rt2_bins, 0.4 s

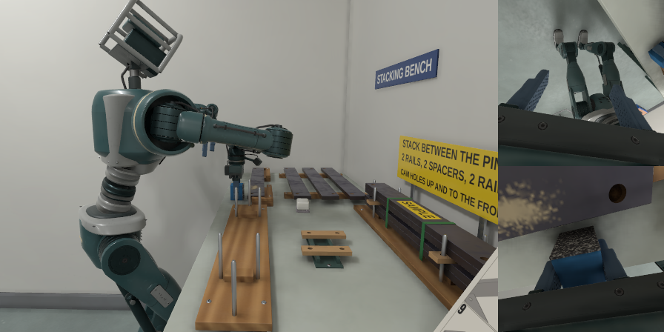R 382 -38 20, -1 0 -100, -62 -79 0, 44. L 431 283 153, -30 -34 -89, -6 -93 37, 86. Base. Camera -279 -1074 335, 56 81 -16, 82 -57 -1

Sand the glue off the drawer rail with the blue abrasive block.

0 145 119 130 127 127 129 175 128 128 128 128 128 128 55 128 128 128
